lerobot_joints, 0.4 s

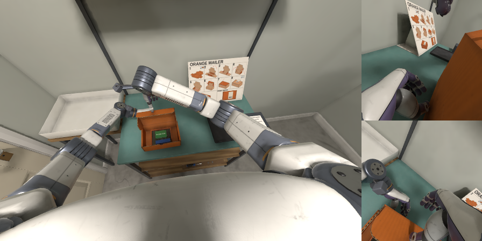R joints 56 3 -62 92 26 -101 63, 537 75 1096, -14 -1 -99, 99 3 -14, 65, tips 15 7 125, 21 87 125, 4 87 125, -12 88 121, -28 90 109. L joints 44 22 -54 44 114 -66 -37, 552 83 907, -54 -55 -64, -72 70 0, 20, tips 15 -29 124, 21 -64 125, 4 -64 126, -12 -65 121, -27 -67 109. Torso joints 871. Base. Head -9 57. Camera 119 -10 1569, 53 -8 -84, -15 -99 0
{"right_j1.pos": 56.1, "right_j2.pos": 2.7, "right_j3.pos": -61.6, "right_j4.pos": 92.0, "right_j5.pos": 25.6, "right_j6.pos": -101.5, "right_j7.pos": 62.8, "right_grip.pos": 68, "right_thumb_x.pos": 15.1, "right_thumb_y.pos": 7.0, "right_thumb_z.pos": 124.6, "right_index_x.pos": 20.5, "right_index_y.pos": 87.1, "right_index_z.pos": 125.3, "right_middle_x.pos": 4.2, "right_middle_y.pos": 87.4, "right_middle_z.pos": 125.0, "right_ring_x.pos": -12.4, "right_ring_y.pos": 87.7, "right_ring_z.pos": 121.2, "right_little_x.pos": -27.7, "right_little_y.pos": 89.9, "right_little_z.pos": 109.0, "left_j1.pos": 43.6, "left_j2.pos": 21.7, "left_j3.pos": -54.1, "left_j4.pos": 44.0, "left_j5.pos": 114.2, "left_j6.pos": -66.1, "left_j7.pos": -37.2, "left_grip.pos": 20, "left_thumb_x.pos": 14.7, "left_thumb_y.pos": -29.4, "left_thumb_z.pos": 124.1, "left_index_x.pos": 21.2, "left_index_y.pos": -63.9, "left_index_z.pos": 125.5, "left_middle_x.pos": 3.9, "left_middle_y.pos": -64.3, "left_middle_z.pos": 125.6, "left_ring_x.pos": -12.4, "left_ring_y.pos": -64.8, "left_ring_z.pos": 121.4, "left_little_x.pos": -27.3, "left_little_y.pos": -67.3, "left_little_z.pos": 109.3, "t1.pos": 871.1, "forward.pos": 0.0, "left.pos": 0.0, "turn_left.pos": 0.0, "pan.pos": -8.6, "tilt.pos": 57.3}

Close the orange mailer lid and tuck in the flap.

{"right_j1.pos": 58.4, "right_j2.pos": 5.4, "right_j3.pos": -68.2, "right_j4.pos": 93.4, "right_j5.pos": 33.9, "right_j6.pos": -100.0, "right_j7.pos": 69.4, "right_grip.pos": 68, "right_thumb_x.pos": 15.3, "right_thumb_y.pos": 6.6, "right_thumb_z.pos": 124.6, "right_index_x.pos": 20.5, "right_index_y.pos": 87.3, "right_index_z.pos": 125.3, "right_middle_x.pos": 4.2, "right_middle_y.pos": 87.5, "right_middle_z.pos": 125.0, "right_ring_x.pos": -12.4, "right_ring_y.pos": 88.0, "right_ring_z.pos": 121.2, "right_little_x.pos": -27.5, "right_little_y.pos": 90.1, "right_little_z.pos": 109.0, "left_j1.pos": 43.6, "left_j2.pos": 21.7, "left_j3.pos": -54.1, "left_j4.pos": 44.1, "left_j5.pos": 114.2, "left_j6.pos": -66.2, "left_j7.pos": -37.2, "left_grip.pos": 21, "left_thumb_x.pos": 14.9, "left_thumb_y.pos": -29.1, "left_thumb_z.pos": 124.3, "left_index_x.pos": 21.2, "left_index_y.pos": -64.5, "left_index_z.pos": 125.4, "left_middle_x.pos": 4.0, "left_middle_y.pos": -64.2, "left_middle_z.pos": 125.7, "left_ring_x.pos": -12.4, "left_ring_y.pos": -64.5, "left_ring_z.pos": 121.4, "left_little_x.pos": -27.3, "left_little_y.pos": -67.0, "left_little_z.pos": 109.3, "t1.pos": 870.4, "forward.pos": 0.0, "left.pos": -0.1, "turn_left.pos": 0.0, "pan.pos": -8.6, "tilt.pos": 57.3}
